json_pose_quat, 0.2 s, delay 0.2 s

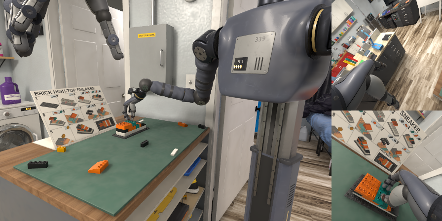R 247 -641 98, 0 0 -100, 43 -90 0, 16, tips 15 32 125, 24 63 126, 6 63 126, -10 40 66, -22 39 60. L 606 53 398, 0 0 -100, -100 0 0, 96, tips 15 12 123, 21 -106 124, 4 -106 125, -13 -107 122, -28 -104 102. Base. Camera 651 352 371, -54 -82 -21, -84 54 2
{"right": {"position": [0.247, -0.641, 0.098], "rotation": [0.000, -0.976, -0.220, 0.000], "gripper": 0.016, "thumb": [0.015, 0.032, 0.125], "index": [0.024, 0.063, 0.126], "middle": [0.006, 0.063, 0.126], "ring": [-0.010, 0.040, 0.066], "little": [-0.022, 0.039, 0.060]}, "left": {"position": [0.606, 0.053, 0.398], "rotation": [0.000, 0.707, -0.707, 0.000], "gripper": 0.096, "thumb": [0.015, 0.012, 0.123], "index": [0.021, -0.106, 0.124], "middle": [0.004, -0.106, 0.125], "ring": [-0.013, -0.107, 0.122], "little": [-0.028, -0.104, 0.102]}, "base": [0.000, 0.000, 0.000]}

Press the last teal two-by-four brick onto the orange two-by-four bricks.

{"right": {"position": [0.247, -0.641, 0.076], "gripper": 0.017, "thumb": [0.015, 0.031, 0.125], "middle": [0.006, 0.062, 0.126], "ring": [-0.010, 0.040, 0.067], "little": [-0.021, 0.039, 0.060]}, "left": {"position": [0.607, 0.053, 0.398]}}
